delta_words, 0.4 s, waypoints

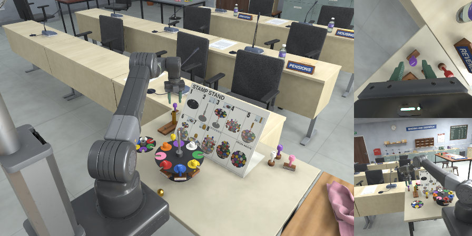R -25 762 1331, 0 100 0, 99 0 17, 48. Base. Camera 850, -1 55 83, 100 2 0

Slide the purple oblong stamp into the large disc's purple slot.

R right 1 down 21 near 1 tipaway 0 close 40 B500500500
